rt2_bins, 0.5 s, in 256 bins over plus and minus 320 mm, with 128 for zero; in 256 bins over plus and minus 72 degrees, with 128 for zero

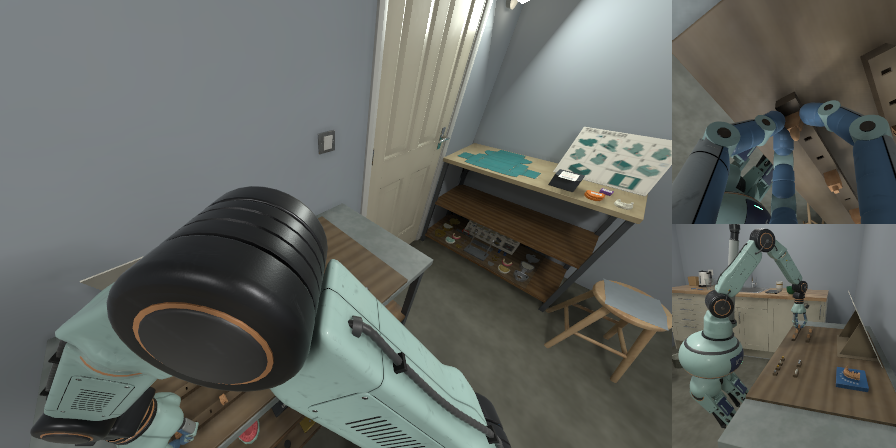R 311 337 40, -1 0 -100, 50 -87 0, 11, tips 0 -8 147, 20 12 147, -8 4 147. Base. Camera 41 155 650, 60 -51 -61, -64 -77 0

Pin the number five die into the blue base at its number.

0 128 128 132 128 128 128 241 128 128 128 128 128 128 128 128 128 128 128 128
